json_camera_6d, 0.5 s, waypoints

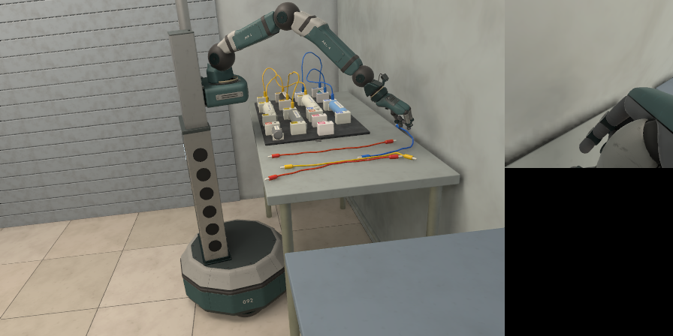R 554 -155 1434, 44 70 56, 51 32 -80, 9, tips 15 29 124, 16 63 125, 6 44 75. Base. Camera 1371, -10 -92 -39
{"arm": {"position": [0.554, -0.155, 1.434], "rotation": [0.739, -0.636, 0.222, 0.512, 0.317, -0.798], "gripper": 0.009, "thumb": [0.015, 0.029, 0.124], "index": [0.016, 0.063, 0.125], "middle": [0.006, 0.044, 0.075]}, "base": [0.000, 0.000, 0.000]}

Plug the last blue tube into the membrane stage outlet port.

{"arm": {"position": [0.572, -0.105, 1.429], "rotation": [0.738, -0.634, 0.232, 0.509, 0.298, -0.807], "gripper": 0.010, "thumb": [0.015, 0.029, 0.124], "index": [0.015, 0.064, 0.125], "middle": [0.006, 0.044, 0.075]}, "base": [0.000, 0.000, 0.000]}
